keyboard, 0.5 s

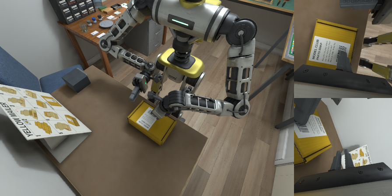R -71 560 379, -43 15 -89, -20 -98 -6, 12. L 40 611 327, -36 90 22, 59 4 81, 0. Base. Camera 691, 1 83 56, 100 -1 0

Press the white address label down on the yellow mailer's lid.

R> a15 r30 w11 z38 L> d30 r64 s21 z26
